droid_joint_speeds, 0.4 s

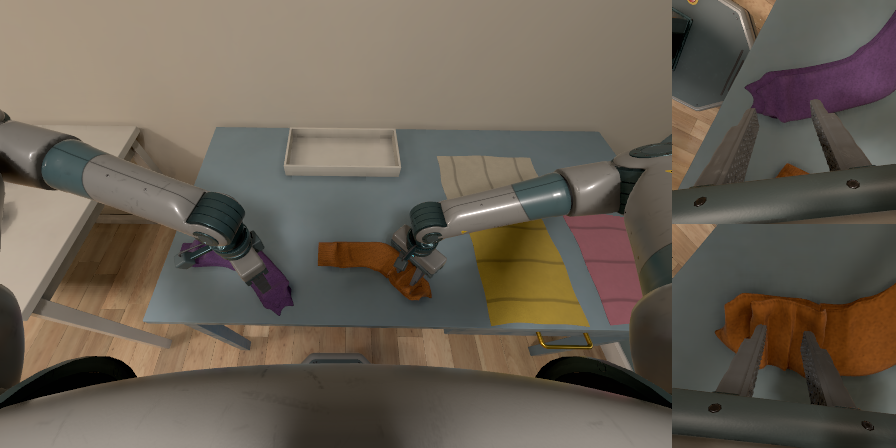R joints 72 40 -117 120 -121 68 -39, 410 -203 852, -5 -4 -100, 77 63 -7, 40. L joints 85 42 -121 140 59 -71 53, 362 190 959, 0 -1 -100, 78 63 0, 60. Torso joints 874. Base. Head 0 58. Camera 125 0 1584, 53 0 -85, 0 -100 0

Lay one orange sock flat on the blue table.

[-0.05, 0.02, 0.00, -0.01, -0.09, -0.04, 0.02, 0.69, 0.00, 0.00, 0.00, 0.00, 0.00, 0.00, 0.00, 0.53, 0.000, 0.000, 0.000, 0.000, 0.00, 0.00]
